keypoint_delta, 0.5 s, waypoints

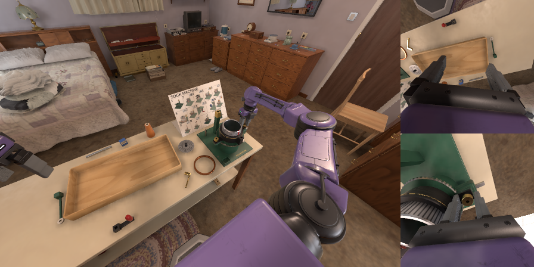R 277 579 622, 0 100 -1, 95 0 33, 34. L -470 334 167, 0 100 0, -100 0 -9, 94. Base. Head -32 47. Camera 1484, 0 73 68, 100 0 0

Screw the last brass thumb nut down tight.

R500500499530501517468500487 L500500500 B500500500
